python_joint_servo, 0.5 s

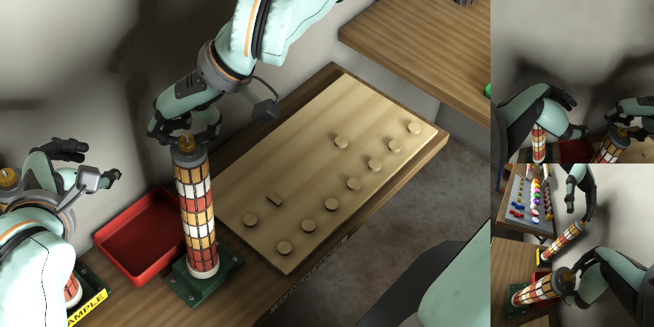R joints 106 39 -87 106 88 -60 71, 455 63 322, -1 0 -100, 71 71 -1, 8, tips 12 24 90, 15 53 91, 6 37 54. L joints 27 44 4 126 91 -86 91, 469 181 380, 8 -82 -57, -100 -9 -1, 40, tips 13 -13 104, 18 -65 105, 4 -66 105. Torso joints 267. Base. Camera 32 378 949, 44 -43 -79, -72 -70 -2
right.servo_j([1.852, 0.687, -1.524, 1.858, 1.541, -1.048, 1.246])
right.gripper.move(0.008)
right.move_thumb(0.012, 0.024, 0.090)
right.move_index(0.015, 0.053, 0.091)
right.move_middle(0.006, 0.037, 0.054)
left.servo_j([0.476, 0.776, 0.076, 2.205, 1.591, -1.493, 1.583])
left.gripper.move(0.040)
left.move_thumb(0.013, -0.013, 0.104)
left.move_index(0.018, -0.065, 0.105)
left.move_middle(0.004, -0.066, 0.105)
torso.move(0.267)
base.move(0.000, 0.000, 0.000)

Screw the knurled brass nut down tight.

right.servo_j([2.124, 0.456, -1.725, 1.793, 1.760, -1.522, 2.405])
right.gripper.move(0.000)
right.move_thumb(0.016, 0.036, 0.085)
right.move_index(0.017, 0.041, 0.085)
right.move_middle(0.006, 0.037, 0.053)
left.servo_j([0.479, 0.776, 0.073, 2.205, 1.589, -1.495, 1.586])
left.move_thumb(0.012, -0.013, 0.104)
